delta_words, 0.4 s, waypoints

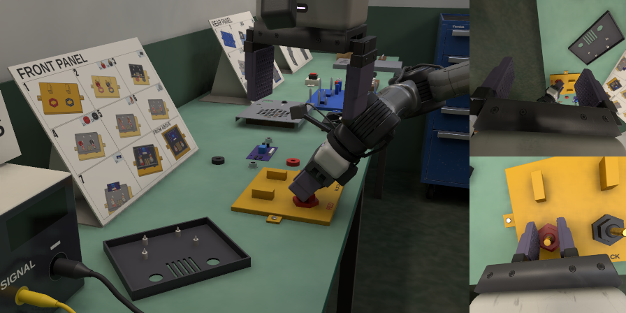R 124 368 851, -59 78 21, 33 0 94, 29. L 71 116 501, -1 100 5, -84 -4 55, 94. Camera 410, 0 34 94, 100 0 0

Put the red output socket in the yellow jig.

R down 1 open 11 L right 0 tipaway 0
